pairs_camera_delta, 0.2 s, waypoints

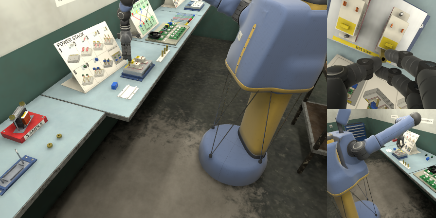R -223 -323 1420, -2 77 63, 2 63 -77, 0, tips 0 -11 175, 15 14 178, -15 -1 173. Base. Camera 1579, 3 -77 -63

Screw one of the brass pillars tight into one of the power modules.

position x=+3 y=-3 z=+3 rotation rx=-0.9 ry=+34.6 rz=+28.1 thumb thumb_x=+0 thumb_y=+23 thumb_z=-13 index index_x=+0 index_y=-24 index_z=-11 middle middle_x=+0 middle_y=-9 middle_z=-6 | base forward=+0 left=+0 turn_left=+0.1
